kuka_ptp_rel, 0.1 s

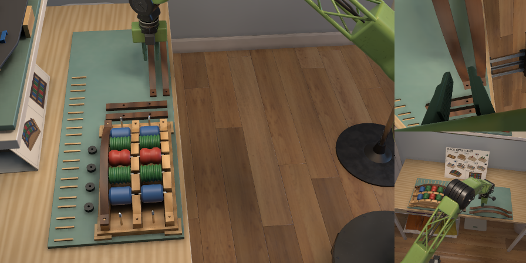R joints 19 54 79 0 47 -121, 964 -306 875, 0 0 -100, -98 -22 0, 28. Torso joints 648. Base. Camera 646 1050 2001, 8 -68 -73, -99 -13 1

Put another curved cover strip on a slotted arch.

PTP_REL {A1 0.02, A2 0.86, A3 0.05, A4 0.06, A5 -0.83, A6 -0.08}
GRIP(32.8)
